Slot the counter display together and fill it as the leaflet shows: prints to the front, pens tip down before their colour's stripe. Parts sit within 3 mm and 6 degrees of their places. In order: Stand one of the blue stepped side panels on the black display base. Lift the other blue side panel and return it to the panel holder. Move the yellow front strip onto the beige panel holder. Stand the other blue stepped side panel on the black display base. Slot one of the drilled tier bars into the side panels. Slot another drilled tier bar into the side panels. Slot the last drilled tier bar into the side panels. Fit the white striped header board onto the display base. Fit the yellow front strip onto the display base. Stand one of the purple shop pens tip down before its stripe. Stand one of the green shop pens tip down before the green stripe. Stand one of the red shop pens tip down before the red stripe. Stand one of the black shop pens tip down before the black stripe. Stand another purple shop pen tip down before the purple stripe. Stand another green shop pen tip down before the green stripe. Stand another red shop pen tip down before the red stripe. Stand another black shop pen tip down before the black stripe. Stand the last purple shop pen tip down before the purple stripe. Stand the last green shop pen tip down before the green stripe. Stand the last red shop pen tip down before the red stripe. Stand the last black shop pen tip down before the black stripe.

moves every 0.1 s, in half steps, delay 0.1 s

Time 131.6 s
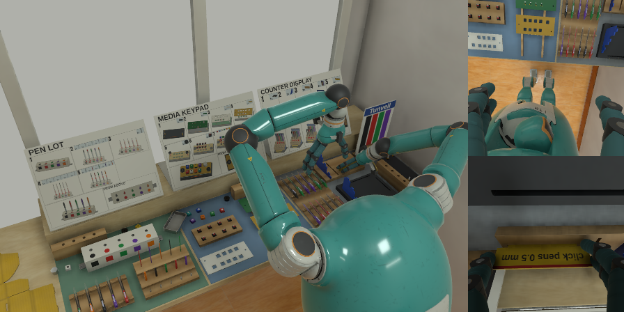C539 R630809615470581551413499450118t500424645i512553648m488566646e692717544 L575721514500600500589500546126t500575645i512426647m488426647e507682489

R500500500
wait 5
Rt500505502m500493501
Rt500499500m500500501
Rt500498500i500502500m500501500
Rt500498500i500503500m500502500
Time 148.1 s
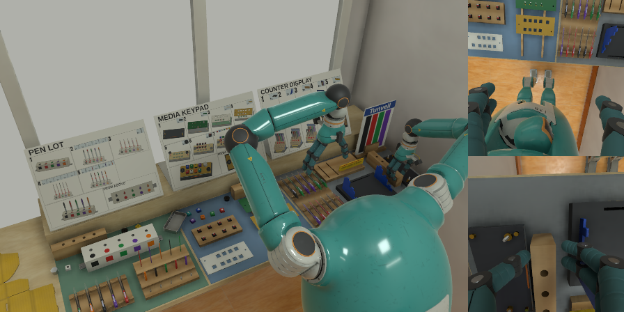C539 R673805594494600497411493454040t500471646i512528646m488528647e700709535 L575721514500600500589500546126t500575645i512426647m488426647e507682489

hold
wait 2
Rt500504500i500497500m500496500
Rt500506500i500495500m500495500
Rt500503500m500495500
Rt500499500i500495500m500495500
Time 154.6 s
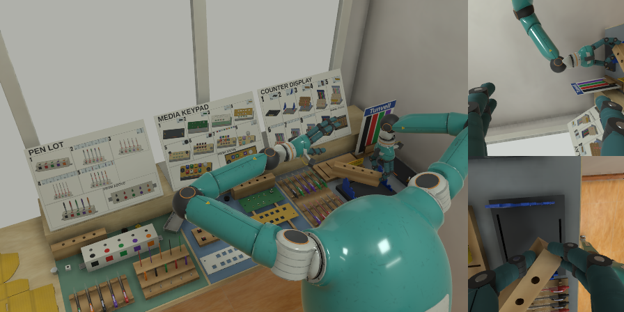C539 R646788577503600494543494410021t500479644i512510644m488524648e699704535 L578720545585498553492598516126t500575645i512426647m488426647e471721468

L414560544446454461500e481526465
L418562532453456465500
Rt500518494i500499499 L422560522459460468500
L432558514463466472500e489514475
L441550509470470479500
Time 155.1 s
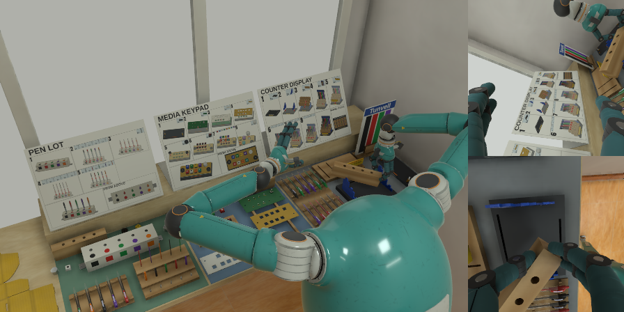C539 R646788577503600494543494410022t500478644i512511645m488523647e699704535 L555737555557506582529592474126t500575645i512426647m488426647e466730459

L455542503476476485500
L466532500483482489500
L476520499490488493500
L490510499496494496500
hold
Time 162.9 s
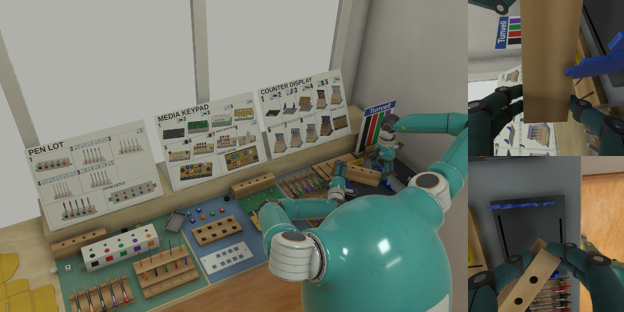C539 R646788577502600495542495409026t500474645i512509644m488524647e699704535 L608792584523507597486599496048t500533645i512467646m488467646e532760495

Rt500488500i500521502m500511500
Rt500487499i500519502m500508499
Rt500494500
Rt500502500i500506501m500501500
hold
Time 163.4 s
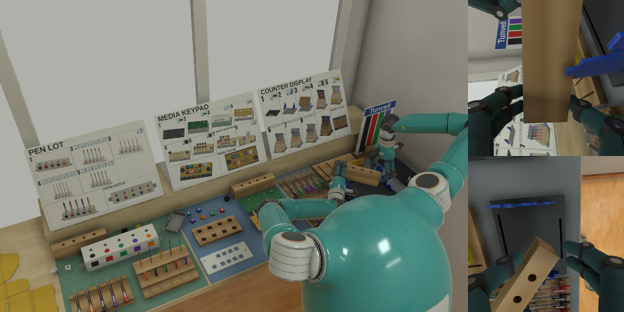C539 R646788577502600495542495409054t500461645i512531646m488534646e699704535 L608792584523507597486599496048t500533645i512467646m488467646e532760495

hold
Ri500501500
hold
hold
R497502497503518503500t500501500i500499500m500499500
R494504494506542508500t500506499i500495499m500496499
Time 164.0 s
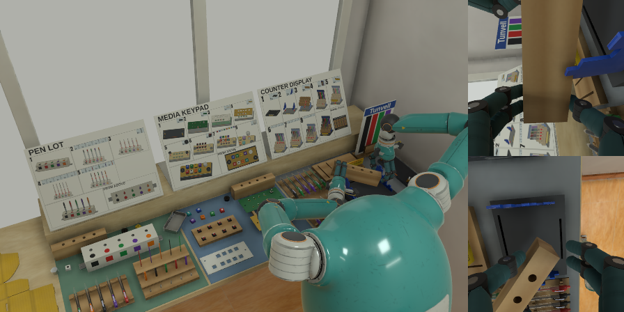C539 R646788577502600495542495409052t500465645i512534647m488534647e699704535 L608792584523507597486599496048t500533645i512467646m488467646e532760495

R494504494509554511500t500502500i500498500m500498500
R496502499509558511500t500506499i500495499m500495499
R493500501507556513500t500499500i500501500m500499500
R487500501506552514500
R463496506503532508500t500498501m500501501
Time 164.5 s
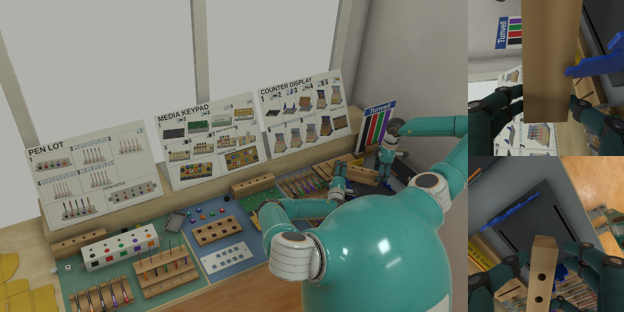C539 R644789577491600504490503401044t500469645i512530646m488530646e703703531 L608792584523507597486599496048t500533645i512467646m488467646e532760495

R441492512
R428492513
R431492513
R448494510
R468496507e479498518
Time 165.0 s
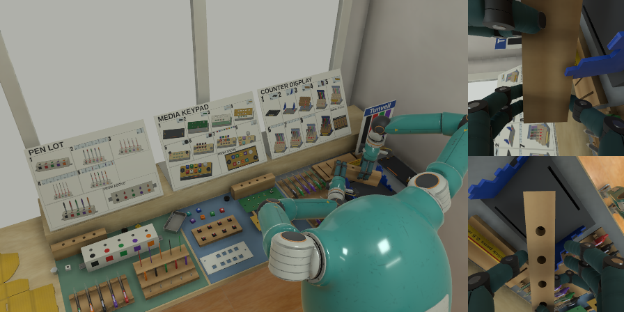C539 R628787580489599505481503402047t500468646i512531646m488531647e696705538 L608792584523508597486599496048t500533645i512467646m488467646e532760495

R483498503
R494498500
hold
hold
R504498504501504501500t500505500i500496501m500495500
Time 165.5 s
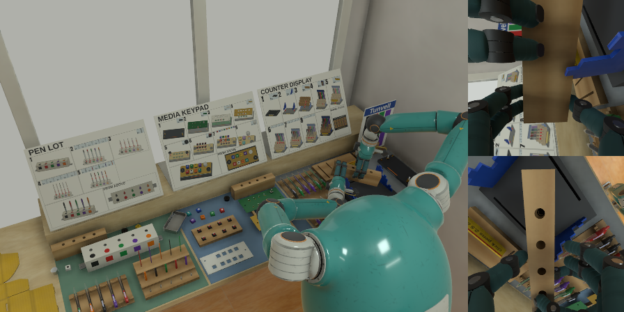C539 R625786580489599505481503402047t500468646i512531646m488531647e693705541 L608792584523507597486599496048t500533645i512467646m488467646e532760496

R506496508503506503500m500494500
Rt500506500i500495500m500494500
R500500503500502500500t500506500i500494500m500494500
Rt500506500i500494500m500494500
Rt500506500i500495500m500494500
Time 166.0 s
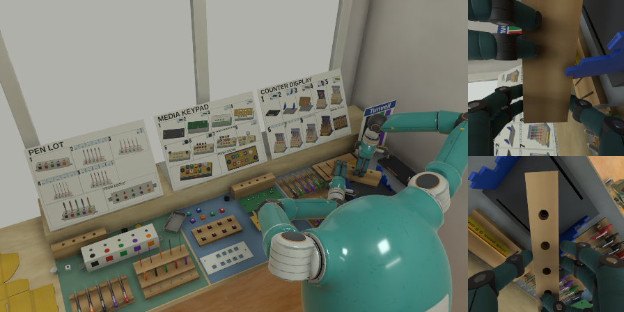C539 R626786582488599507478504403032t500475646i512525647m488524647e693705540 L608792584523507597486599496048t500533645i512467646m488467646e532760496

Rt500501500i500494500m500499500
Rt500505499i500496499m500496499
Rt500514495i500490497m500489496 Lt500482495i500515497m500515497
Rt500523490i500485494m500482493 Lt500494499i500505499m500505499
Rt500525489i500482493m500480493 Lt500501500i500499500m500499500
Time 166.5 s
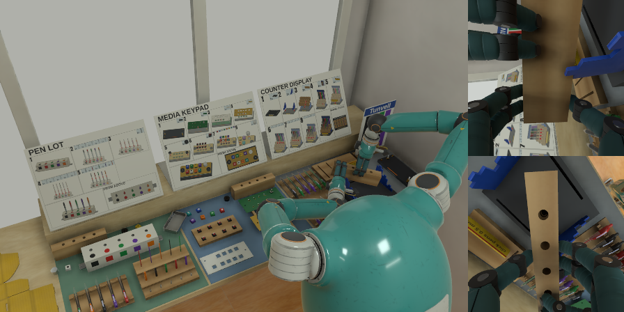C539 R626786582488599507478504403027t500478646i512522647m488522647e693705540 L608792584523508597486599496049t500533645i512467646m488467646e532760496

Ri500482493 Lt500502500i500498500m500498500
Lt500503500i500497500m500497500
Lt500503500i500496500m500496500
Lt500510500i500491500m500491500
Lt500508500
Li500495500
hold
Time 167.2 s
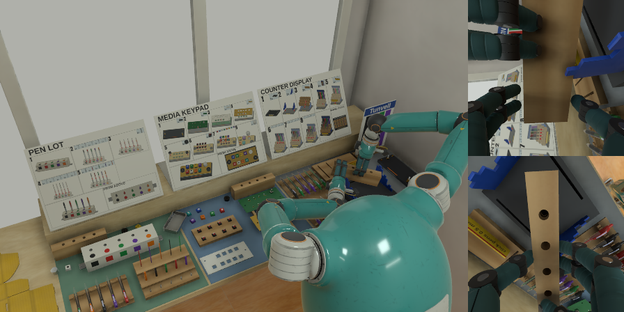C539 R626786582488599507478504403026t500478645i512522647m488521647e693705540 L608792584523507597486599496068t500543645i512458646m488458646e532760496

L499500499
L496500484
L493498470
L490498465
L491496463
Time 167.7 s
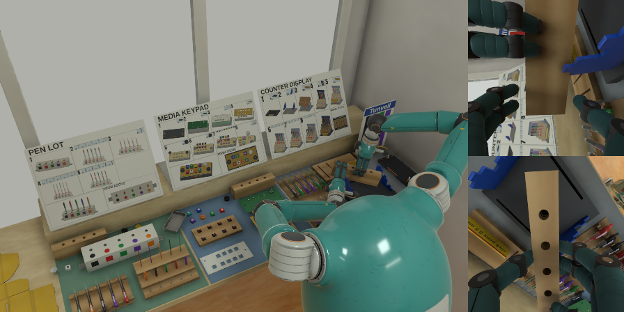C539 R626786582488599507478504403026t500478645i512522647m488521647e693705540 L607791580523508597486599495071t500545645i512457646m488456646e529761495

L491488460e477496494
L491480458e475492497
L488476455e472492497
L490478456
R500496500 L494482475
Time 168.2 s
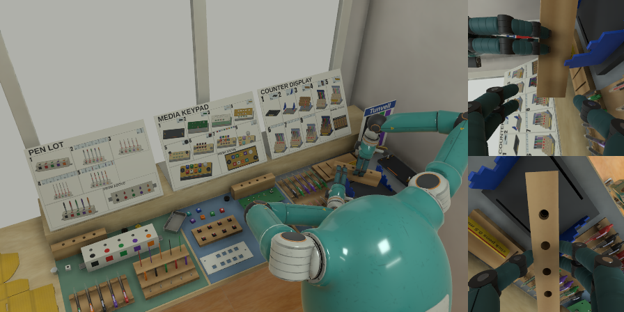C539 R626786582488599507478504403026t500478645i512522647m488521647e693705540 L604787568523508597486599495071t500545645i512457646m488456646e522760494

hold
L500500500
hold
L496496499500500503500t500495500i500504500m500505500
R500492500 L472476500493496516500t500493500i500506500m500506500
R501486501 L441456503485492530500t500493500e458430520
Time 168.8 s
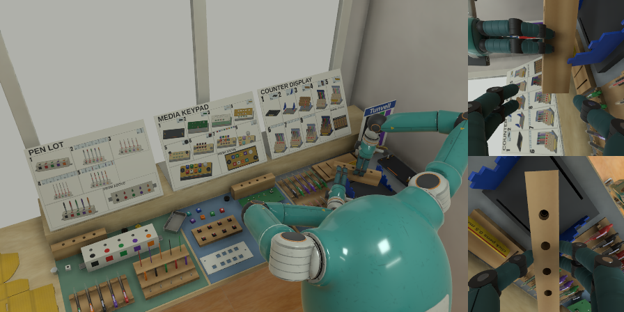C539 R626786582488599507478504403026t500478645i512522646m488521647e693705540 L603785566523508597485599496069t500544645i512457646m488457646e519759493

R500478503 L418458503479490538500t500497500e446410517
R503474503500498500500 L402474505475490543500t500495500i500505500m500505500e443408509
R518470496500488497500 L390484503471492547500i500505500e441404500
R534472489500474494500 L381492498466494548500i500503500m500503500e439400490
R544478481500462492500 L373494489462496547500t500488498i500509499m500509499e439398479
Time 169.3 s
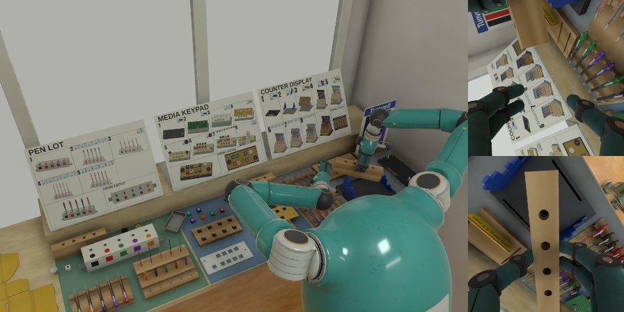C539 R627780582489599506482504402026t500478645i512522646m488521647e695703538 L579777566508534594452584474053t500535645i512465646m488465646e504736496

R549490479499452490500 L367496481458496545500t500497500i500502500m500502500e439398468
R549500479496448490500 L365496471454500541500t500503500e442400459
R547506484496450490500 L368494463452504537500t500506501i500497501e445404448
R541522490496452493500 L375492453451508530500e447414439
R535534496496456493500 L384486444452510523500i500499500e453422434
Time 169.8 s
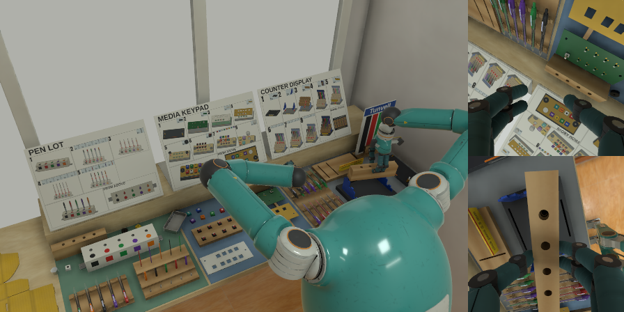C539 R641778577496600501526502403026t500478645i512522646m488521647e701701532 L543777559488567573425542449048t500533645i512468647m488468646e488709486

R524546498497474494500 L398488435452514514500
R508544500 L409484433453516507500
R501528499500498500500 L425482431458518500500
L442478431463522495500
L456476434467524487500
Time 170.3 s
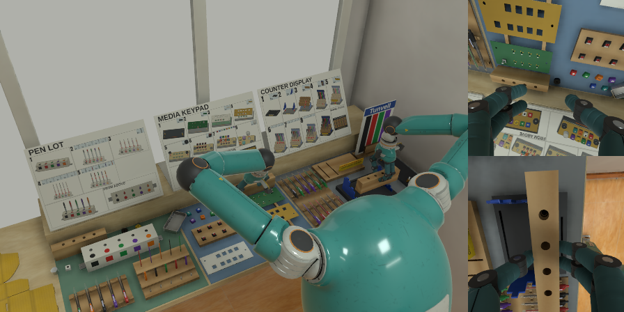C539 R646789576499600499546499411026t500478645i512522646m488521647e701703533 L516773541487590542414511451049t500534645i512467647m488468646e475694466

R500498500 L470476437473524482500
L483476444481524476500
L490474451489524475500
L497476458493524473500
L504478465498524473500
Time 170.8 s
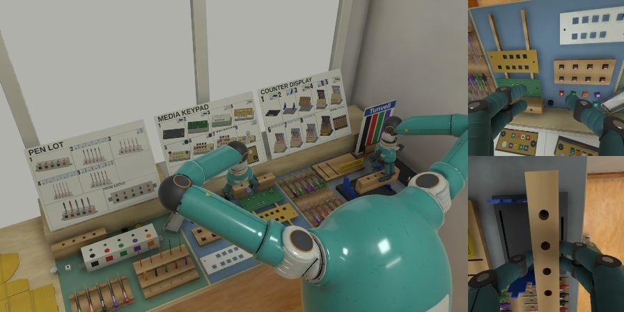C539 R646789576499600499546500411026t500478645i512522646m488521647e701703533 L509766524512597523407518469049t500534645i512467647m488468646e466693447

L508480472504520473500
L510482476507518473500
L508488483510516476500e491508463
L507494490510514482500
L506496494507508490500
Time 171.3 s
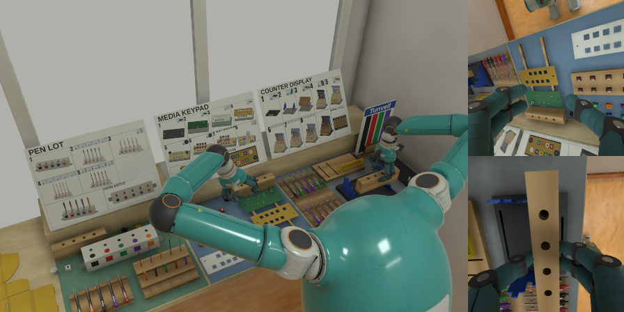C539 R646789576499600499546500411026t500478645i512522646m488521647e701703533 L512761516539589522410542488049t500534645i512467647m488468646e462696434

hold
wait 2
R500500500
R499500499
R494506489
R490514479503500500500
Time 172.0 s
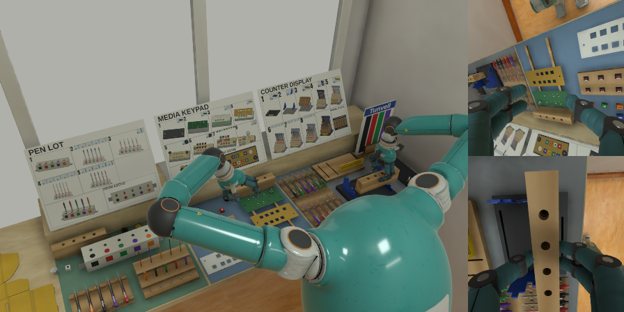C539 R646789576499600499546500411026t500478645i512522646m488521647e701703533 L512760515544587523412547493049t500534645i512467647m488468646e462697432

R491516483
R494514492
R497516497
R500516500
hold
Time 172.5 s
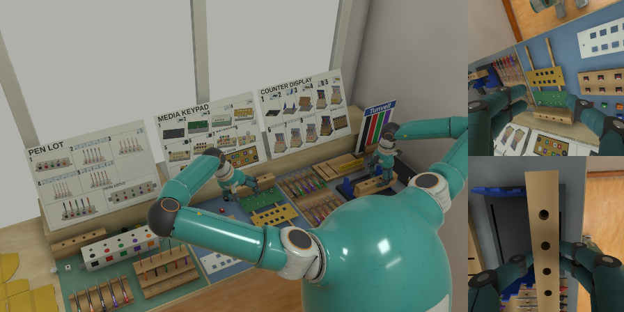C539 R644793573499600500546501411026t500478645i512522646m488521647e701704533 L512760515544587523412546493049t500534645i512467647m488468646e462697432

R500500500
L499500499
hold
R500500500
R500504500
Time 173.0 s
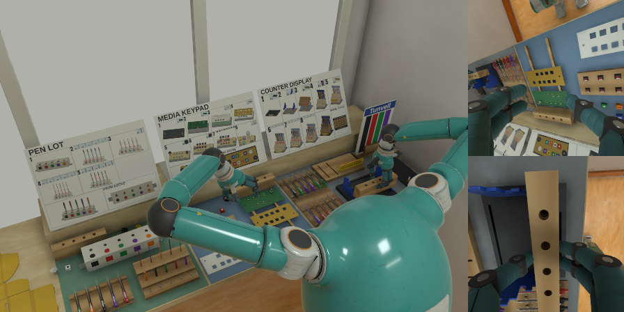C539 R644794573499600500545501411026t500478645i512522646m488521647e701705534 L512760515544587523412546493049t500534645i512467647m488468646e462697432

R500506500
R500508500
R500508500
R500510500
R500510500
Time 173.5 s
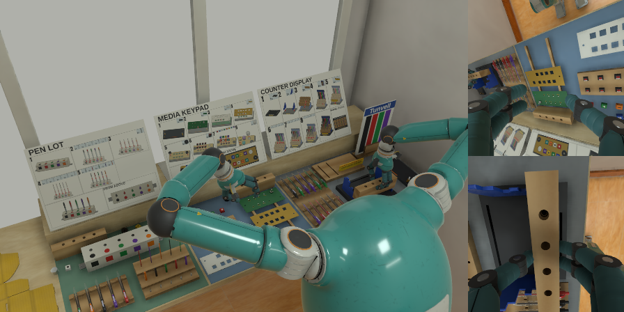C539 R644796573499600500545501411026t500478645i512522646m488521647e700705534 L512760515544587523412546493049t500534645i512467647m488468646e462697432

R500508500
R500506500
R500506500
hold
R500500500
hold
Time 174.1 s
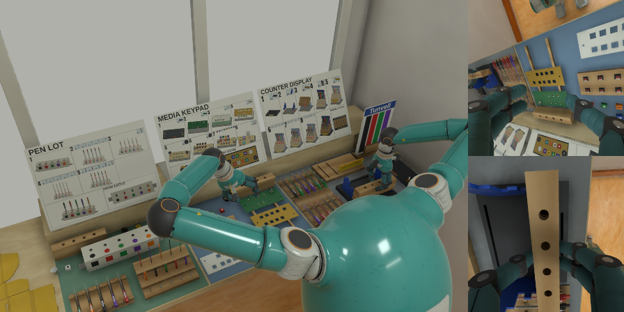C539 R644798573499600500545501411026t500479645i512522646m488521647e700706535 L512760515544587523412547493049t500534645i512467647m488468646e462697432

R500500500
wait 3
Rt500518493i500486495m500485495
Rt500506498i500495499m500495499
Rt500499500i500501500m500501500
Rt500498500i500502500m500502500
Rt500497500i500503500m500503500
Rt500497500i500504500m500504500
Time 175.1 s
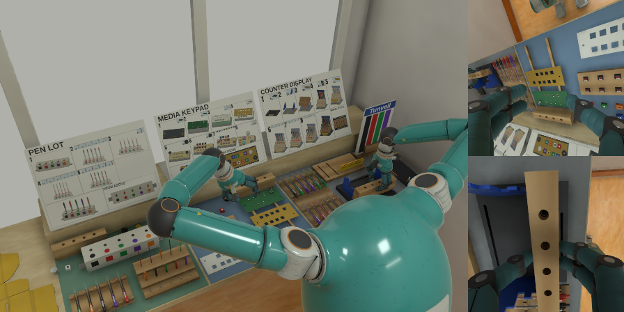C539 R644798573499600500545501411031t500476645i512524647m488524647e700706535 L512760515544587523412546493049t500534645i512467647m488468646e462697432

Rt500490500i500509500m500509500
Rt500492500
Rt500494500
hold
hold
hold
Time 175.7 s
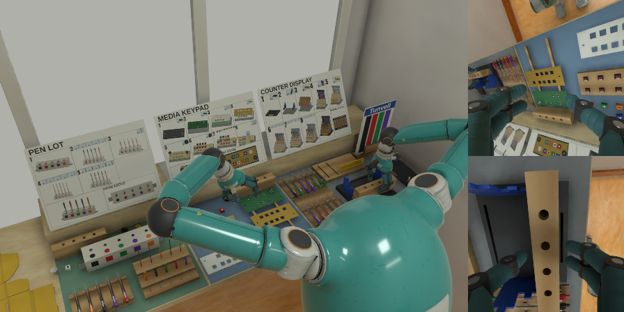C539 R644798573499600500545501411050t500466646i512533647m488533647e700706535 L512760515544587523412546493049t500534645i512467647m488468646e462697432

hold
L499500501
R500494500 L500502506
R500476500 L496512524501498501500
R496458501500502503500 L492522548501496501500
R472456506499512504500 L486530571503494500500
R442464510499524507500 L482536589504494501500e512520573
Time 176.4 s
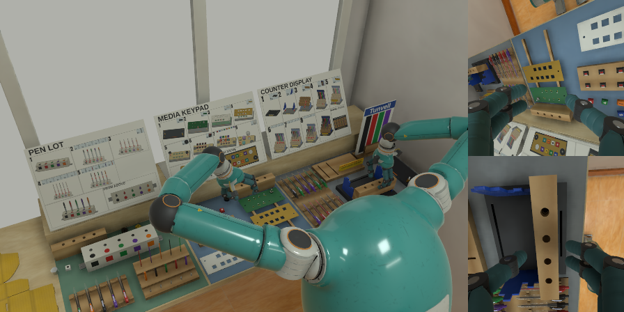C539 R643792573497600500544501410050t500466646i512533647m488533647e701704533 L511763523543587525412546491049t500534645i512467647m488468646e462699437

R408478519497538511500 L479546603506492503500e517526582
R387490523496548513500 L479548612506492503500e523534588
R377496525493552513500 L478550613506492503500e529540588
R377498522492552514500 L479546609507490501500e533542583
R378494523493552516500 L482538595507492501500e534540571
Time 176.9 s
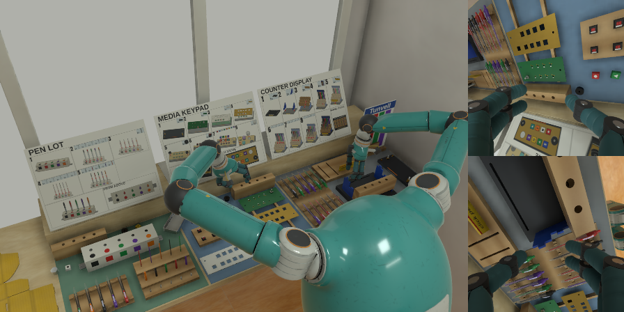C539 R614787578487599498504499400050t500466646i512533647m488533647e688707545 L505776552540586531412545487049t500534645i512467647m488468646e467707460

R378496523490552516500 L486532579506494503500e536536561
R376496523487552516500 L489524562504494501500e531530548
R378498523486552514500 L490520547e526524534
R378498523486552514500 L494514525501496501500
R378494523486550514500 L497502508
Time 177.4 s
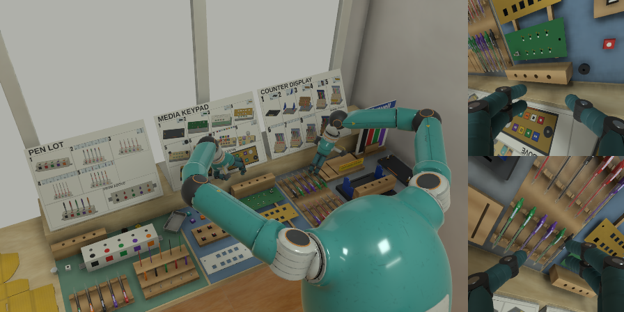C539 R580786584472596497457484411050t500466646i512533647m488533647e666713556 L502784570538585535412546484049t500534645i512467647m488468646e476717476

R380494522485548513500
R384498520485546513500
R398498517485540513500
R417496516486534511500
R435496514489528509500
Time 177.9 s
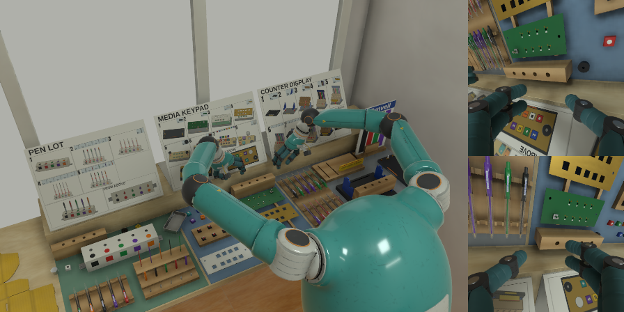C539 R549785590460592495427466441050t500466646i512533647m488533647e640719560 L501784570537586536412545484049t500534645i512467647m488468646e477717477

R451498510492520506500
R473500504497510503500
hold
R501500501
hold
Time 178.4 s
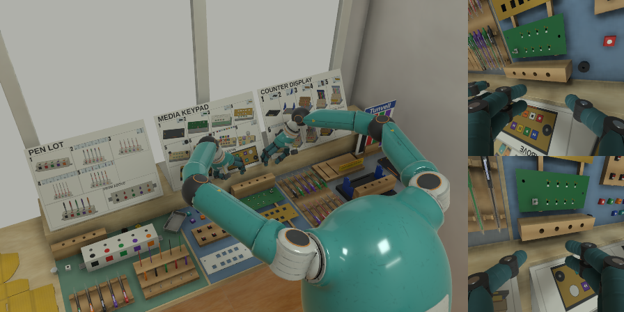C539 R540784591457590496422460452050t500466646i512533647m488533647e630721559 L502784570537586536412545484049t500534645i512467647m488468646e477717477

R500506500 L501506501
R501534499500502500500 L507536504500502500500
R501562496 L513566507500504500500
R501568496 L513572507
R500554497 L510560507503502500500
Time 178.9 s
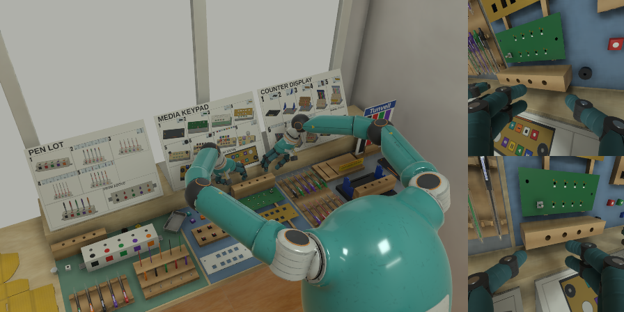C539 R540794591457590496421460453050t500466646i512533647m488533647e630724558 L504794571538586535412545485049t500534645i512467647m488468646e478722478

R501542499 L507546504
R501532499 L503536500e510516507
R499518499 L500520500e506504506
L499506501e503502503
Le501502501
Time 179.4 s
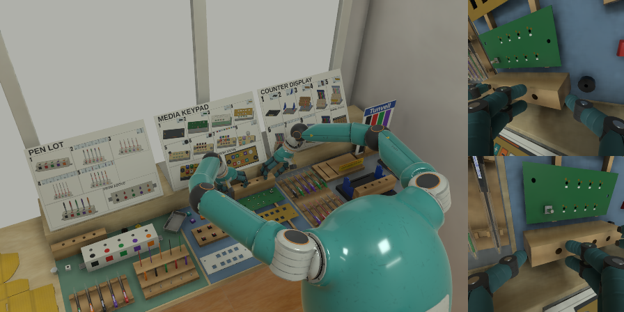C539 R540802591456590496421460453050t500466646i512533647m488533647e629730558 L505804572538585536412545486049t500534645i512467647m488468646e481729480

hold
hold
hold
R496500499 L504500501
R494500497 L508500503
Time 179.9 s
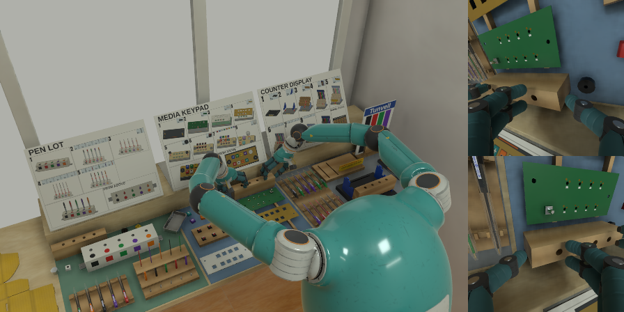C539 R540802591457590496421460453050t500466646i512533647m488533647e629730558 L505804572538585536412545486049t500534645i512467647m488468646e481729480

R493500496 L510500504
R490500496 L508500503
R490500496 L508500503
R490498496 L508498503
R491490494499500501500 L507492504
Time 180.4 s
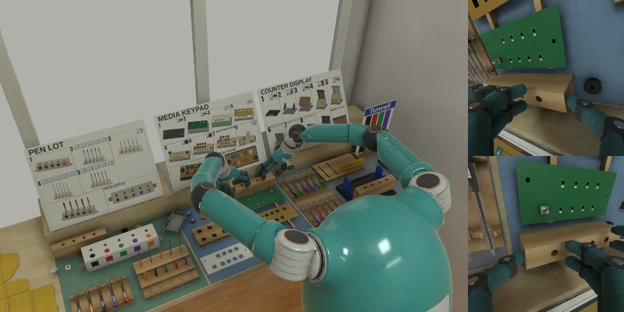C539 R538802590457590497421460453052t500464646i512533647m488533647e627730557 L507804573538585536412545486051t500536646i512467647m488468646e482729481

R493482496t500503500 L506482503t500497500
R496466499t500505500 L504466501
R497452497t500506499 L504450501t500494499
R497442494t500507499 L506440500
R499438490t500508499 L507438493t500493499
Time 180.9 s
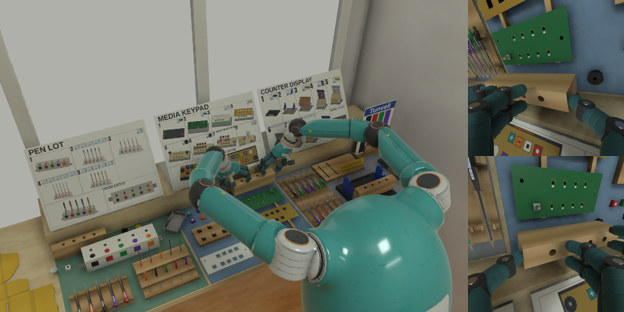C539 R538794589457590496421460453054t500462646i512533647m488533647e628727558 L507795573538585536412545486053t500538646i512467647m488468646e481725481

R506438475t500508499e525452506 L517438477t500493499e480450480
R517442455 L525442460t500492499
R527452433t500509499 L536450440
R534460421 L545460426t500492499
R543466419t500510499 L555468425t500491499e477450455
